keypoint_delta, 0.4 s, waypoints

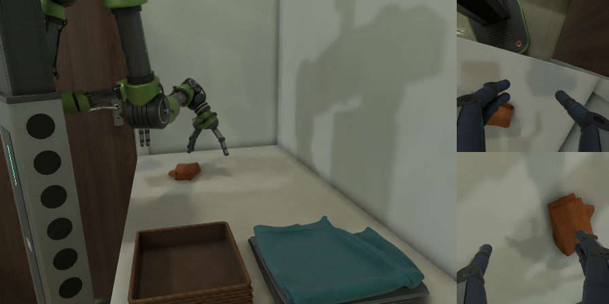R -88 362 1250, 0 100 0, -93 0 37, 126, tips 0 -75 145, 12 74 146, -12 74 146. L -361 343 1363, 0 100 -1, -37 1 93, 72, tips 0 45 146, 12 -44 146, -12 -44 147. Base. Camera 469, -1 28 96, 100 3 0

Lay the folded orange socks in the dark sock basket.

R500500499500500501500499501t500501500i500499500m500499500 L501499499497500505500502497t500500500i500500500m500499500 B469507598
